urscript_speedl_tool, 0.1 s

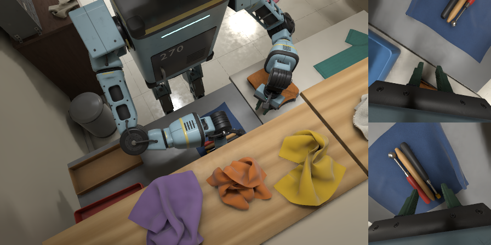R 95 982 292, 4 100 -6, 12 -7 -99, 54. L 297 955 439, -9 98 -16, -75 4 66, 30. Base. Camera 1045, -5 93 37, 100 6 0

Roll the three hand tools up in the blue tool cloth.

speedl(in_tool([-0.027, 0.052, -0.007, -0.17, 0.08, 0.58]), a=5) # right
rq_move(136) # right
speedl(in_tool([0.051, -0.003, 0.029, 0.19, -0.05, -0.63]), a=5) # left
rq_move(186) # left
set_base([0.000, 0.000, 0.00])
